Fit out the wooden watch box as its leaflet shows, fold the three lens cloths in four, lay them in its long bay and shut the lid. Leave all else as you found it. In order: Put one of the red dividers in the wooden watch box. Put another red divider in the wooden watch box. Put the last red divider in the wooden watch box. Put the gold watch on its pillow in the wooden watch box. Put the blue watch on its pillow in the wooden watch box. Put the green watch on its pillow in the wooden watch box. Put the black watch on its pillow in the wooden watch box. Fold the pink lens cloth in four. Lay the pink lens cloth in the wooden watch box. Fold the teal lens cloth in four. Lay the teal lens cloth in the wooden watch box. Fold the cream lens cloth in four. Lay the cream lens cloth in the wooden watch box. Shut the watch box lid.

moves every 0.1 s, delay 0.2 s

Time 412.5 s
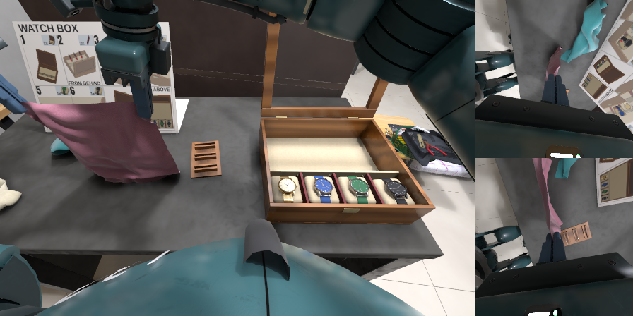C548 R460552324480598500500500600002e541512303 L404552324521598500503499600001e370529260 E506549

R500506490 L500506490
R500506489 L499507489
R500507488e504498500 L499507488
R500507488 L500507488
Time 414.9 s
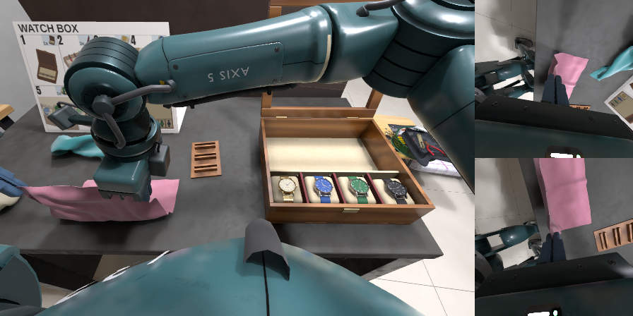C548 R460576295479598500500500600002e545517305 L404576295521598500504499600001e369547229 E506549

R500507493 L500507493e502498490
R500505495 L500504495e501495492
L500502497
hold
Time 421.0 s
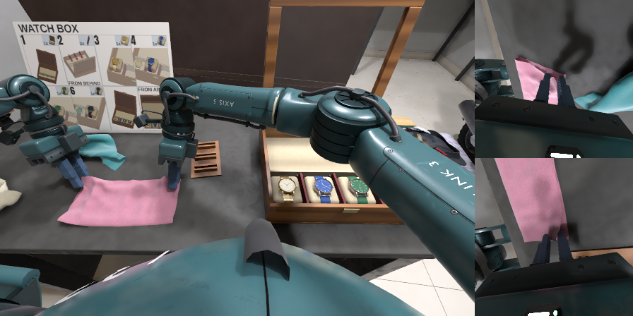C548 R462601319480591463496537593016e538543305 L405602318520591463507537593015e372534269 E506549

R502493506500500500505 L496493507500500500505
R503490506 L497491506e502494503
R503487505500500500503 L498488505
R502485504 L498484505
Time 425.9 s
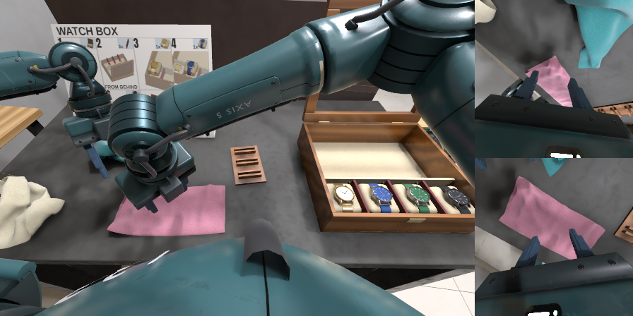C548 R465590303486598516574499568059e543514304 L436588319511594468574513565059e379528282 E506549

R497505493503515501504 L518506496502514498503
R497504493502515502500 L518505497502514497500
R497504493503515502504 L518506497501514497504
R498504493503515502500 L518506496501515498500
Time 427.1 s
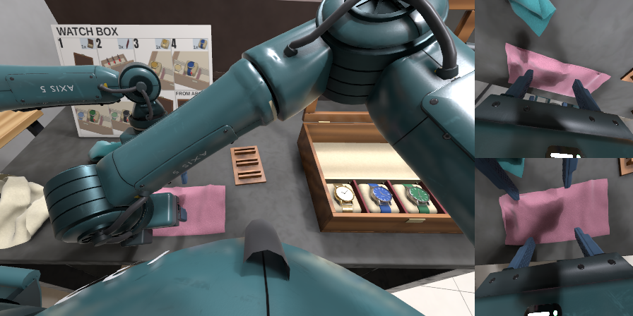C548 R463595293498594534600499509078e529517300 L459595315501595470600502509078e393530298 E506549

R499510499501502500505e501524502 L503511498500502500505e503502503
R500509500e500516501 L501509499500501500500
R500507500 L500506500
R500504500500500500497 L500504500500500500497
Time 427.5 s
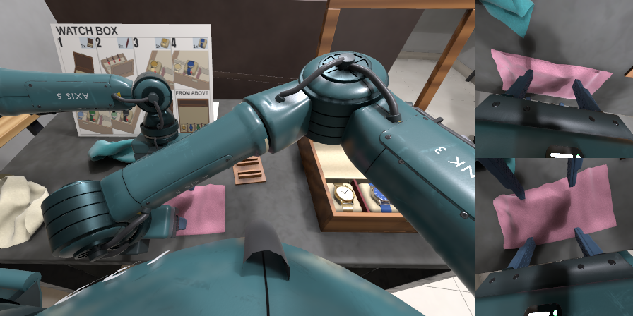C548 R462599292500593536600500500083e529534302 L462600314500596471600500500083e395531301 E506549

R500502500
hold
hold
hold
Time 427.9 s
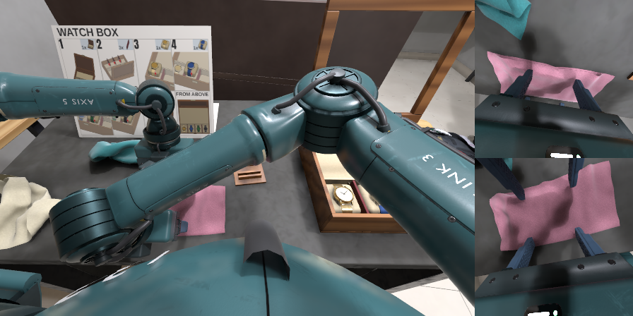C548 R462602292500593536600500500080e529535302 L462602314500596471600500500080e396532301 E506549

hold
R500501500 L500501500
R500503500 L500503500
R500504500 L500505500
R500504500e500505500 L500505500
R500505500e501507500 L500505500e500504500
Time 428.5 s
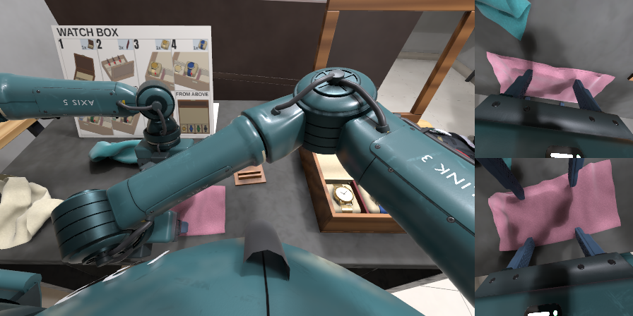C548 R462603292500593536600500500080e529536302 L462602314500596471600500500080e396532301 E506549

R500505500e501507500 L500504500e500502500
R500504500e500504500 L500504500
R500504500e501505500 L500505500
R500504500 L500505500
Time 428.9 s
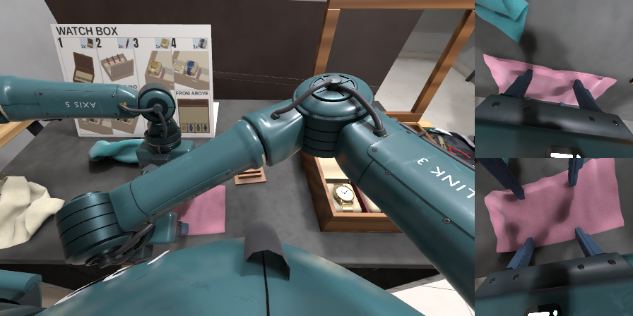C548 R462604292500593536600500500080e529537302 L462604314500596471600500500080e396533301 E506549

R500500500 L500500500
hold
R500500501
hold
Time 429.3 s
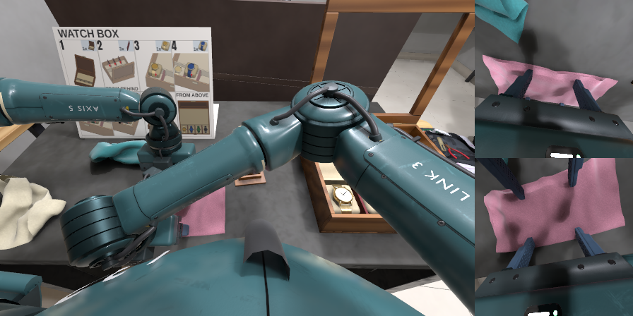C548 R462605292500593536600500500080e529539302 L462605314500596471600500500080e396534301 E506549

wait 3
R500502501 L500501500
L500502499
L500503499
R500503501
hold
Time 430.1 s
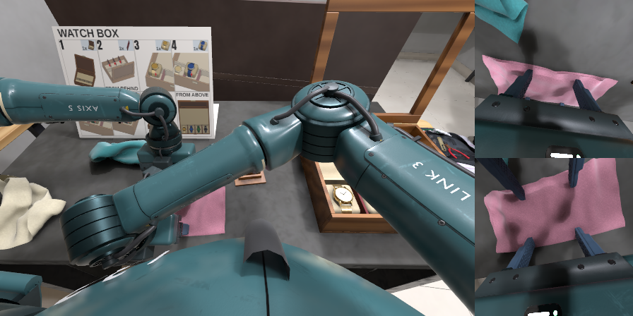C548 R462605293500593536600500500080e529539302 L462605314500596471600500500080e396534301 E506549

R501503501500500500490 L500503499500500500490
R501503501500500500490 L500503499500500500490
R500503500500500500492 L500503500500500500492
hold
R500503500500500500490
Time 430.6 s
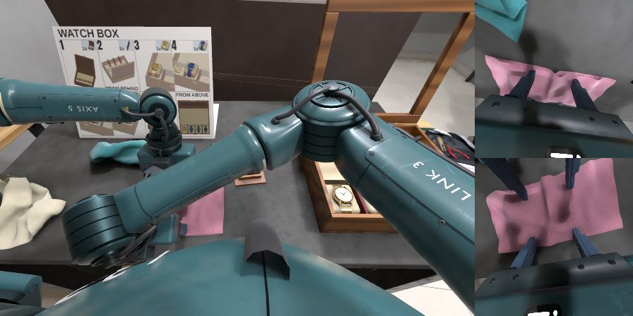C548 R462605293500593536600500500070e529540303 L462606314500596471600500500070e396534301 E506549

hold
R500503500499500500509
hold
hold
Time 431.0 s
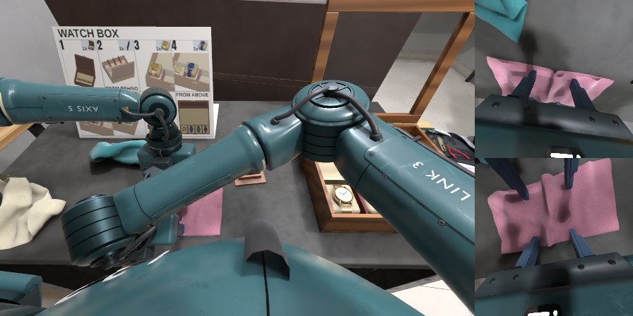C548 R462605293500593536600500500059e529539302 L462606314500596471600500500066e396534301 E506549

L500503500499500500505
R500503500500500500490 L500503500499500500490
hold
hold
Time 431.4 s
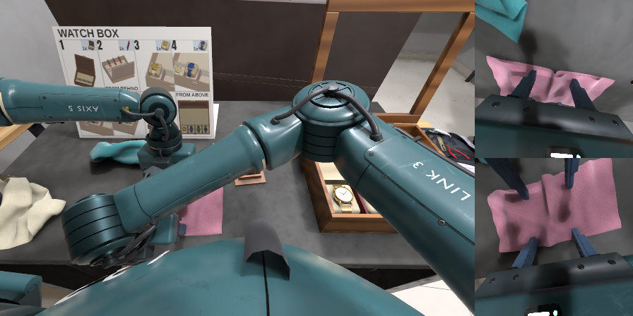C548 R462605293500593536600500500068e529540303 L462605314500596471600500500070e396534301 E506549

R501503500500500500497
hold
hold
R500503500499500500490 L499503499500500500490
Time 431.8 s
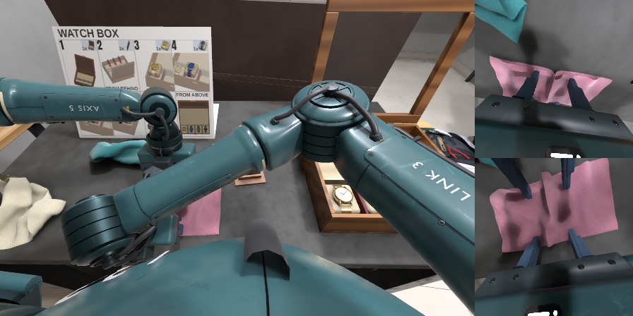C548 R462605293500593536600500500055e529539302 L462605314500596471600500500056e396534302 E506549

hold
hold
L500502500500500500497
L500503500
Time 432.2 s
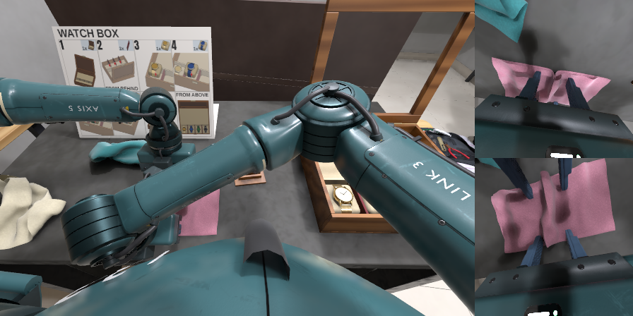C548 R462605293500593536600500500045e529540303 L462605314500596471600500500047e396534301 E506549

hold
R500503500500500500490 L500503500500500500490
hold
hold
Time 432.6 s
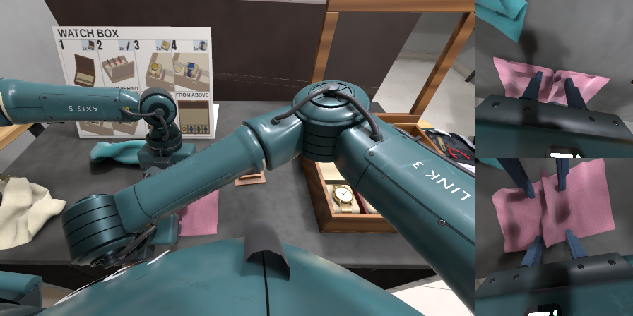C548 R462605293500593536600500500045e529540303 L462605314500596471600500500040e396534301 E506549

R500503501500500500497
hold
hold
R500503500499500500490 L499503500500500500490
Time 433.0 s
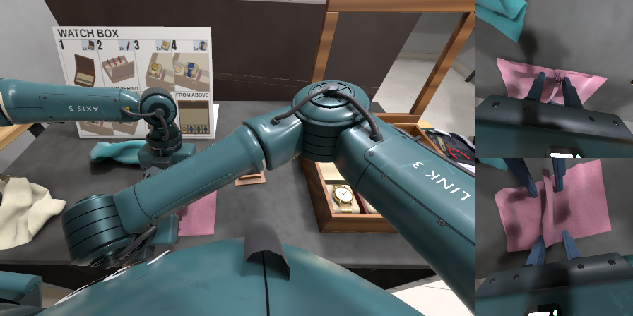C548 R462605293500593536600500500033e529540303 L462605314500596471600500500034e396534301 E506549

L499503500500500500490
L500503500499500500492
hold
hold
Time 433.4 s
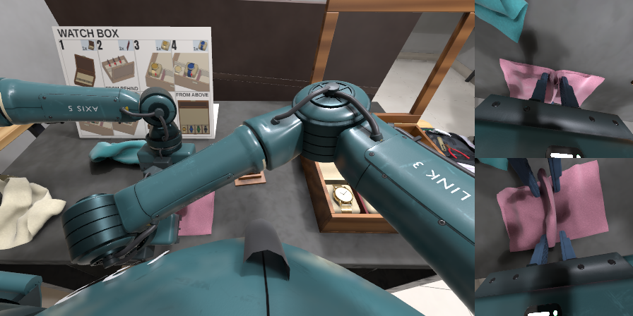C548 R462605293500593536600500500023e529540303 L462605314500596471600500500024e396534301 E506549

hold
R500503500500500500490 L499503499500500500490
R500503500500500500490
R500503500500500499490
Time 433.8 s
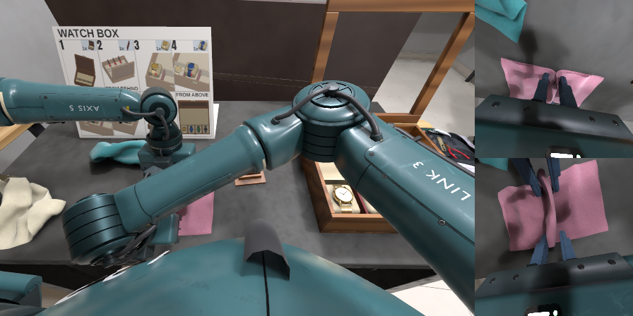C548 R462605293500593536600500500023e529540303 L462605314500596471600500500020e396534302 E506549

hold
hold
hold
R501503500500500500494 L500503500500500500495
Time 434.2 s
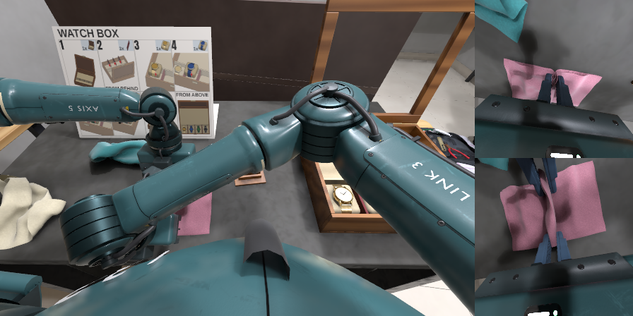C548 R462605293500593536600500500012e529539302 L462605314500596471600500500011e396534301 E506549

R501503500500500500494 L500503500500500500495
hold
hold
hold
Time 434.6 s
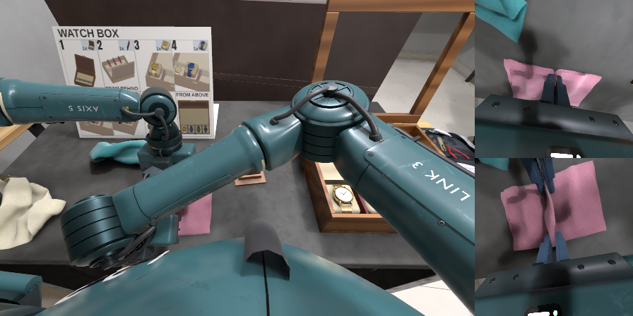C548 R462605293500593536600500500009e529539302 L462605314500596471600500500003e396534301 E506549

hold
hold
R501504501
hold
R501503500
hold
hold
hold
hold
R501504501
hold
R501503500
hold
hold
hold
hold
hold
hold
R501504501
hold
R501503500
hold
L499504499
hold
L499503500
hold
R501504501
R501503501
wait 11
R501504500
hold
hold
R501503500 L499504499
hold
L499503500
hold
hold
hold
R501502500 L499502500
L499501500
R501500501 L500500500
R501498501 L500497500
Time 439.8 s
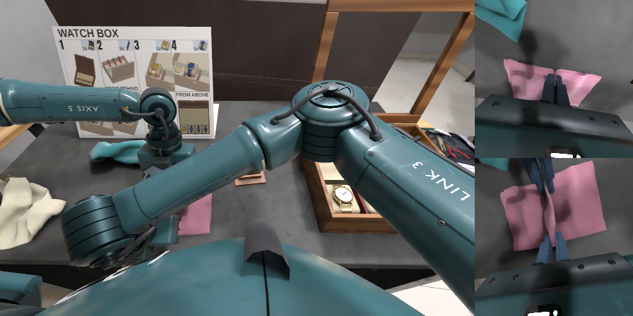C548 R462605293500593536600500500009e529539302 L462605314500596471600500500003e396534301 E506549

R500495500 L500494500
R500492499 L500492500
R500490499 L500490499
R500489500 L500489499
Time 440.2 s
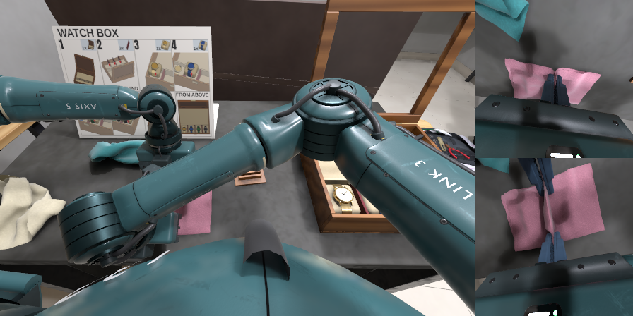C548 R462604293500593536600500500003e529539302 L462604314500596471600500500003e396533301 E506549

R500489500 L500489500
R500489500 L500489501
R500489500 L500489500
R500489500 L499489500
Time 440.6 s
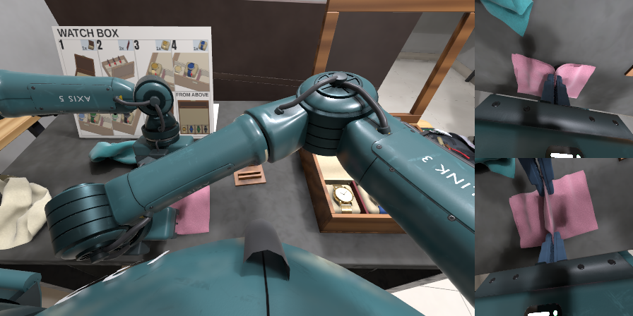C548 R462599293500593536600500500003e530537303 L462599313500596471600500500003e395532301 E506549

R500491500 L500491500
R500493500 L500493500
R500495500 L500495500
hold
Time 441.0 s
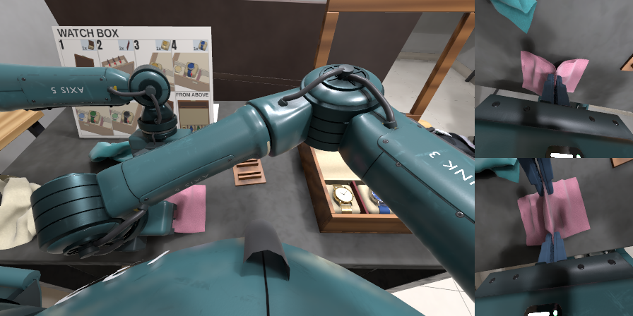C548 R462595293500593536600500500003e530535303 L462595313500596471600500500003e395530300 E506549

hold
hold
R500497500 L500497500
R500494500 L500494500
R500490500 L500490500
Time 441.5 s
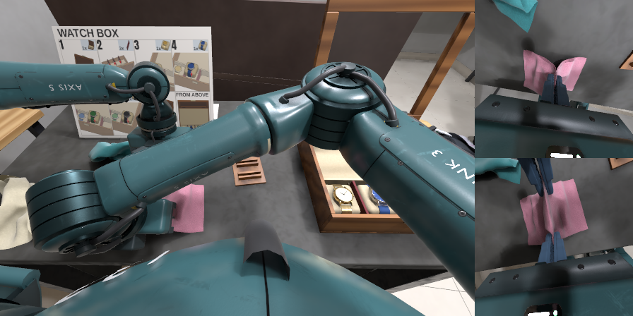C548 R462594293500593536600500500003e530534303 L462594313500596471600500500003e395529300 E506549

R500488500 L500488500
R500487500 L500487500
R500487501 L500487500
R500487501 L500487500
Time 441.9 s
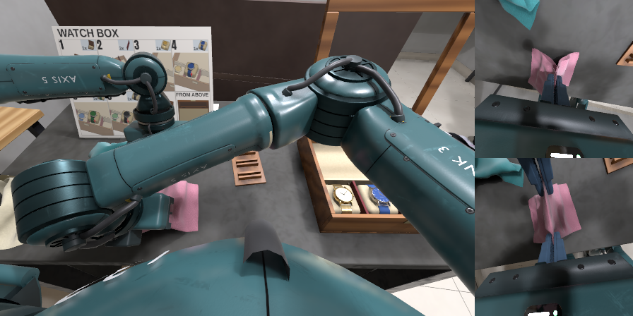C548 R462589293500593536600500500003e530532303 L462589313500596471600500500003e395528300 E506549

R500488500 L500487500
R500488500 L500487500
R500488500 L500488500
R500487500 L500487500
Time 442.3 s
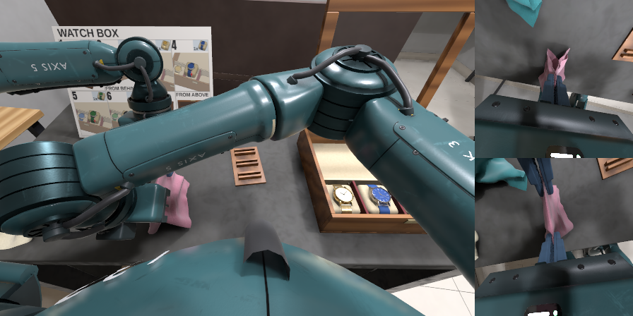C548 R462584293500593536600500500003e531530303 L462584314500596471600500500003e394526299 E506549

R500487500e501488499 L500487500
R500488501e501483498 L500489500
R500490500e501484498 L500490500
R500492500 L500492500
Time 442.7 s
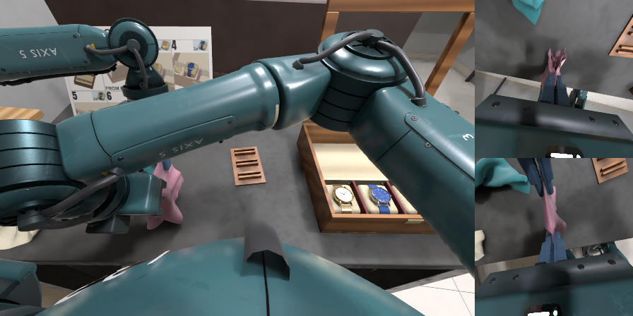C548 R462578293500593536600500500003e531526302 L462578313500596471600500500003e394524299 E506549

R500494500 L500494500
L500497500
hold
hold
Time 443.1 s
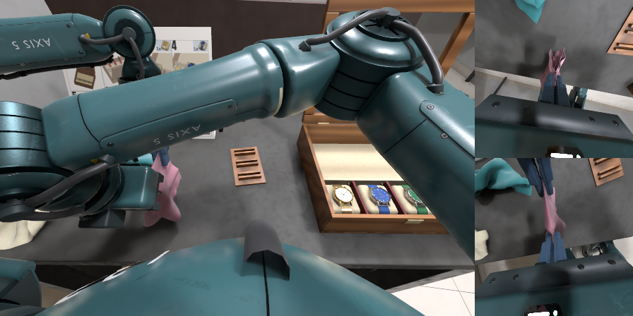C548 R462575293500593536600500500003e531522302 L462575314500596471600500500003e394522298 E506549

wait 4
B500497500
B499491500
B499483500
B498476500
B498471500
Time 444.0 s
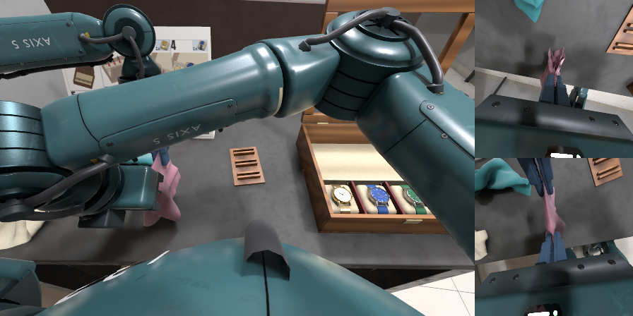C548 R462575293500593536600500500003e531522302 L462575313500596471600500500003e395522298 E506549

B498468500
B498467501
B498468501
B498471500
